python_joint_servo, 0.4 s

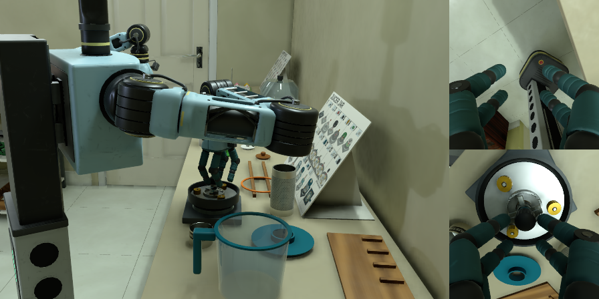R joints 81 35 -87 128 -98 96 -110, 328 -73 102, 2 -4 -100, 92 39 0, 30, tips 19 -24 131, 19 23 131, -19 23 131, -19 -22 131. L joints 122 106 -98 134 -80 112 -32, 289 392 215, 0 0 -100, 47 -88 0, 42, tips 18 29 131, 19 -29 131, -19 -29 131, -19 29 131. Torso joints 677. Base. Camera -199 -992 521, 48 82 -31, 87 -50 2
right.servo_j([1.420, 0.606, -1.514, 2.233, -1.705, 1.668, -1.925])
right.gripper.move(0.030)
right.move_thumb(0.019, -0.024, 0.131)
right.move_index(0.019, 0.023, 0.131)
right.move_middle(-0.019, 0.023, 0.131)
right.move_ring(-0.019, -0.022, 0.131)
left.servo_j([2.138, 1.852, -1.717, 2.331, -1.398, 1.959, -0.553])
left.gripper.move(0.042)
left.move_thumb(0.018, 0.029, 0.131)
left.move_index(0.019, -0.029, 0.131)
left.move_middle(-0.019, -0.029, 0.131)
left.move_ring(-0.019, 0.029, 0.131)
torso.move(0.677)
base.move(0.000, 0.000, 0.000)

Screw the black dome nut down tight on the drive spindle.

right.servo_j([1.459, 0.585, -1.549, 2.210, -1.722, 1.613, -2.833])
right.gripper.move(0.021)
right.move_thumb(0.019, -0.019, 0.130)
right.move_index(0.019, 0.019, 0.131)
right.move_middle(-0.019, 0.019, 0.131)
right.move_ring(-0.019, -0.017, 0.131)
left.gripper.move(0.043)
left.move_middle(-0.019, -0.030, 0.131)
